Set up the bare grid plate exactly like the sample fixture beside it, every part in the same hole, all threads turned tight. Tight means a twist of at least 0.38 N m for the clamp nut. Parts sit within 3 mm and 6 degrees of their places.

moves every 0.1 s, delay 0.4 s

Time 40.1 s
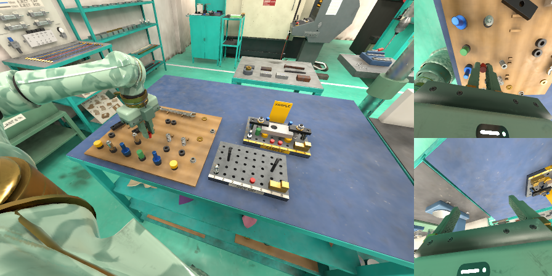C545 R625565283526588540416500554110e626515189 L456589341499600501554500584015e393536315

L561502475
L561502474
L561502474
L561503474
L559505475
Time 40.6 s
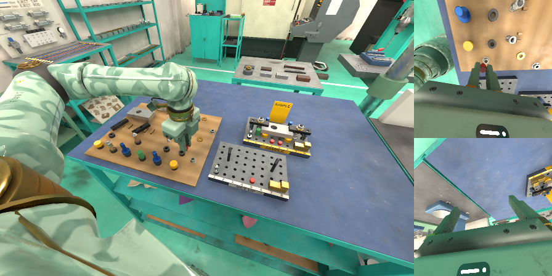C545 R625565283526588540416500554110e626515189 L490590328499600500554500584015e422534333

L548514480
L536523485500500499500
L520524491
L508520495
L502511498
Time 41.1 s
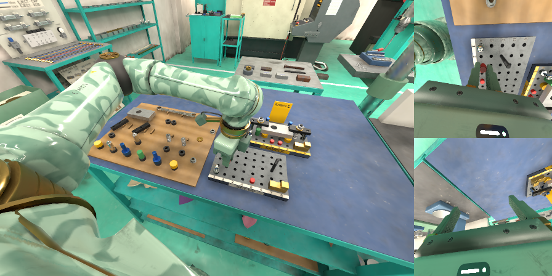C545 R625565283526588540416500554110e626515189 L522593315499600500554500584015e457534338

hold
hold
hold
hold
L500500500
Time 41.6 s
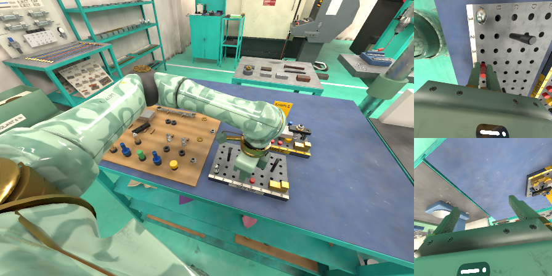C545 R625565283526588540416500554110e626516189 L530602312499600500554500584015e463540337

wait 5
L499501499
L499503499
L500504499
L500504499
L500504500
L499503500
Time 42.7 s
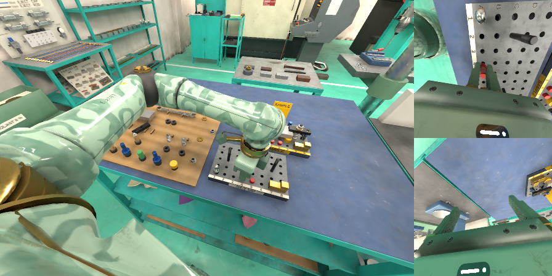C545 R625565283526588540416500554110e626516189 L529603312499600500554500584015e463540337

L499502500
hold
hold
hold
L500504499
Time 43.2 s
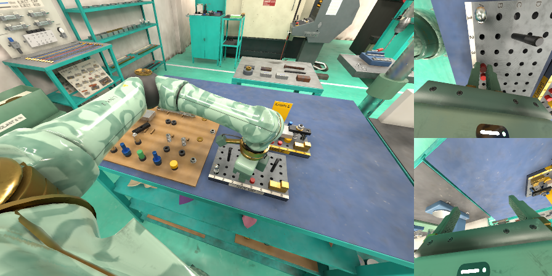C545 R625565283526588540416500554110e626516189 L529605312499600500554500584015e463542337

L500508499
hold
hold
hold
L499500500500500500526
hold
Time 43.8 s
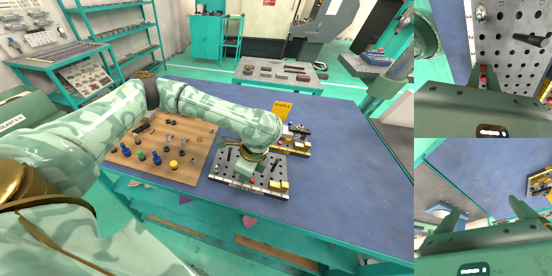C545 R625565283526588540416500554110e626516189 L529607312499600500554500584015e463543337

hold
hold
L500494499
L499484500
L490476502
L476473505
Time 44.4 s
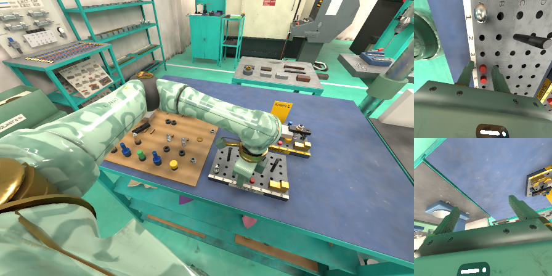C545 R625565283526588540416500554110e626516189 L529607312499600500554500584041e463543337

L462477508
L449485511
L441493513
L440498513
L440500512
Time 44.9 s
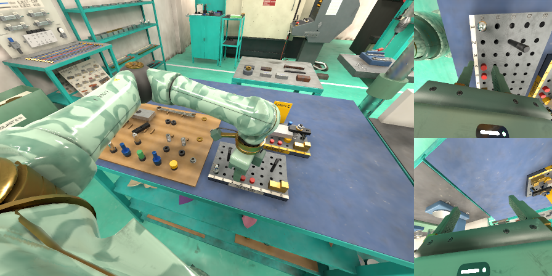C545 R625565283526588540416500554110e626516189 L522597314500600501554500584041e452535338

L440502512
L445505511
L454510510
L466513507
L480515504
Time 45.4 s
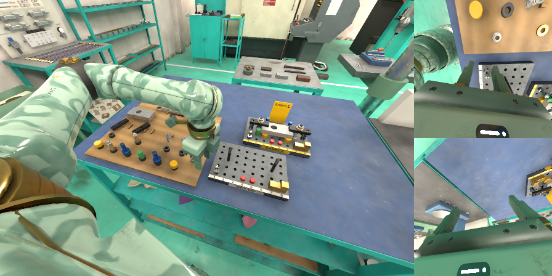C545 R625565283526588540416500554110e626516189 L491594320500600500554499584041e416535331

L491512502500500500500
hold
L499500500
hold
hold
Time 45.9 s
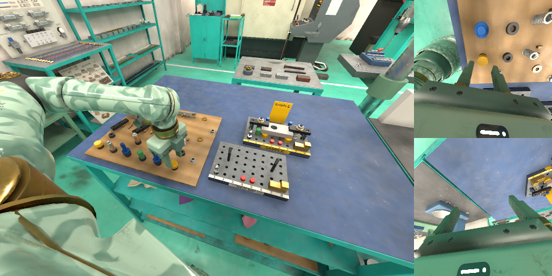C545 R625565283526588540416500554110e626516189 L472601324500600500554500584041e400538322

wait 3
L500506500
L500512500
L500512499
L500509499
hold
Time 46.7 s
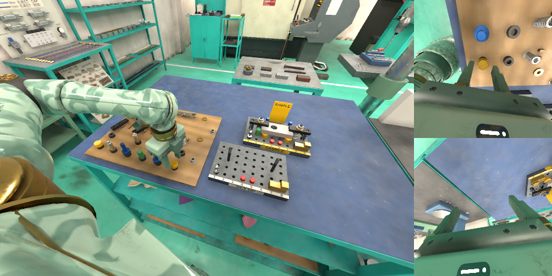C545 R625565283526588540416500554110e626516189 L472602325500600500554500584041e400539322

hold
L500500500
hold
L499500499500500500460
hold
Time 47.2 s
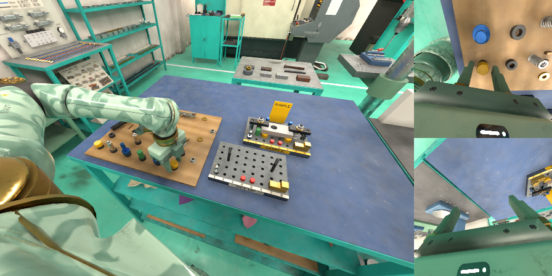C545 R625565283526588540416500554110e626516189 L472606325500600500554500584041e401540322

L500499500
hold
hold
hold
L500490499
L501478499
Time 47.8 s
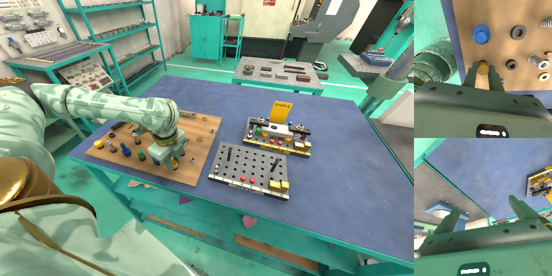C545 R625565283526588540416500554110e626516189 L472606325500600500554500584025e401540322

L505467499
L512462498
L530470496
L547482494
R501500500 L556494493
L558503492
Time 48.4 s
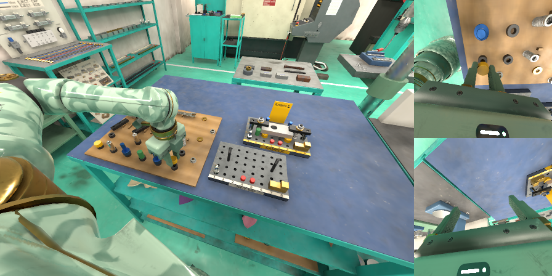C545 R625565283526588540416500554110e626516189 L474596324501600500554499584025e402536323

L558506491
L558506491
L559507491
L559507491
L558507492
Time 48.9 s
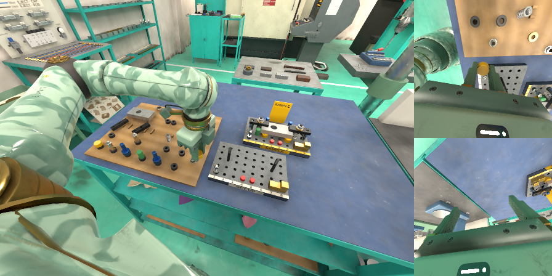C545 R625565283526588540416500554110e626515189 L504591320499600500554500584025e434534337

L555508492
L546512493
L536516495
L521518497
L509516499
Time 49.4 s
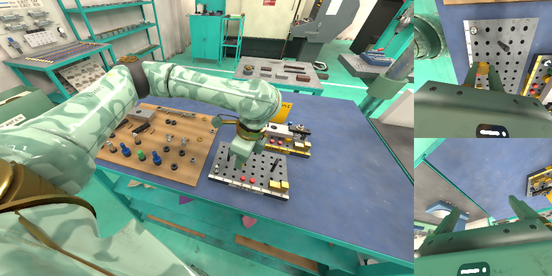C545 R625565283526588540416500554110e626515189 L532594316499600500554501584025e467536336

L503509500
hold
hold
L499500500
hold
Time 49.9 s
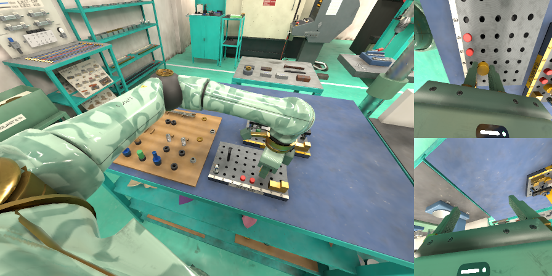C545 R625565283526588540416500554110e626516189 L546602315500600500554500584025e477541333

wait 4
L499501500
L499502500
L499503500
L499503500
L500503499
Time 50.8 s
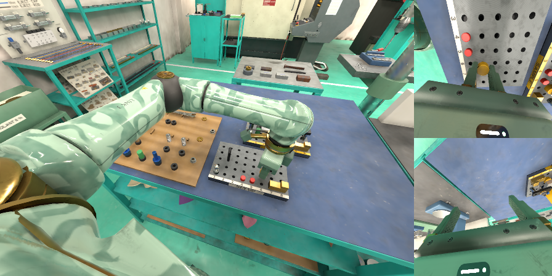C545 R625565283526588540416500554110e626516189 L546603315500600500554500584025e477542333

L500503499
hold
hold
hold
L499504500
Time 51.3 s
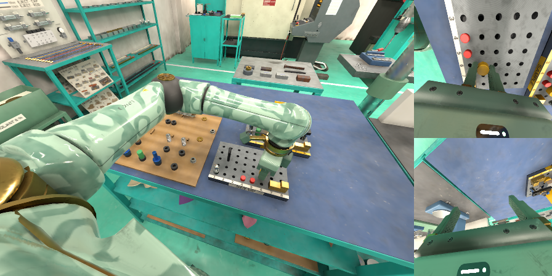C545 R625565283526588540416500554110e626516189 L546605315500600500554500584025e477543333

L499507500
L500505500
hold
hold
L499500500500500500515
hold
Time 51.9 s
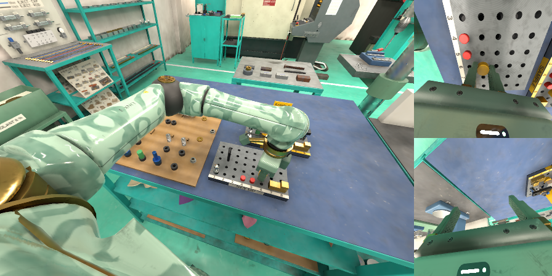C545 R625565283526588540416500554110e626516189 L546607315500600500554500584025e477545333

hold
hold
L500498499
L500488499
L498476500
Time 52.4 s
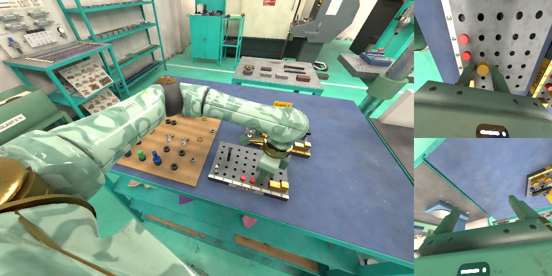C545 R625565283526588540416500554110e626516189 L546608315500600500554500584040e477545333

L492464501
L484457503
L467461507
L451471511
L441485513
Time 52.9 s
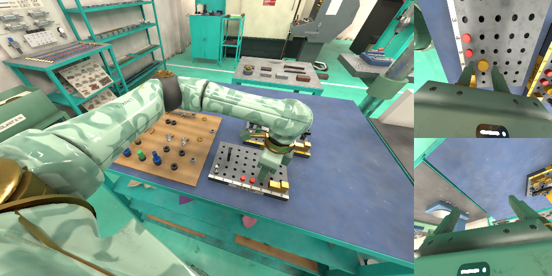C545 R625565283526588540416500554110e626516189 L544598315500600500554500584040e475538334

L438497514
L436503514
L436504514
L436504514
L436504513
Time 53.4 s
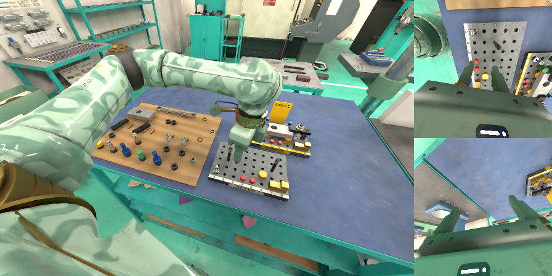C545 R625565283526588540416500554110e626516189 L519585321501600500554499584040e448530338

L436505513
L436505514
L436505514
L436504514
L436504514
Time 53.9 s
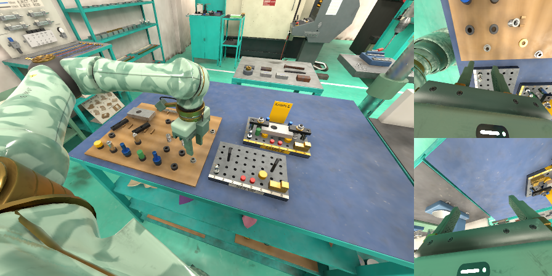C545 R625565283526588540416500554110e626516189 L484588329501600500554499584040e411533329

L436505514
L436504514
L436504513
L435504514e480504460
L435505514e485506465
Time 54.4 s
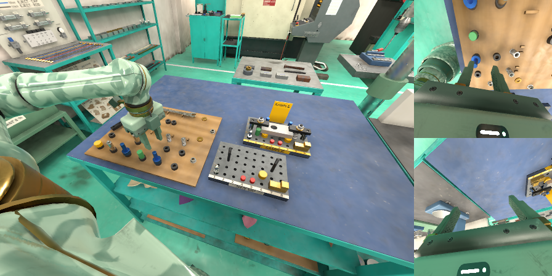C545 R625565283526588540416500554110e626516189 L446590337501600500554500584040e384536305

L436506514e489506471
L437507513e493505478
L445510511e496505486
L455514510e498507492
L471516507e499504496
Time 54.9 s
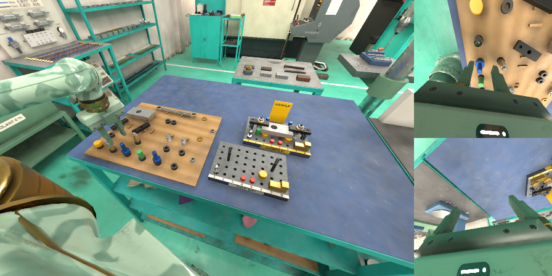C545 R625565283526588540416500554110e626516189 L415592344501600500554500584040e374537284

L484515503e500504499
L493509501e500501500
Le500500500
L499500499
hold
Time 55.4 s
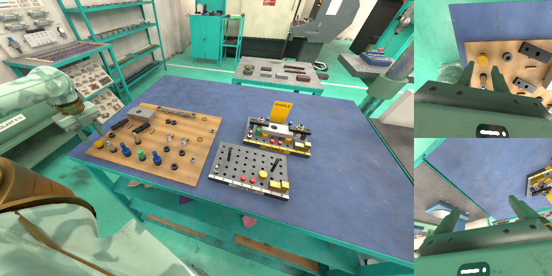C545 R625565283526588540416500554110e626515189 L395600349501600500554500584040e373540280

hold
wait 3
L501506500
L502512501
L501513501
L500510499
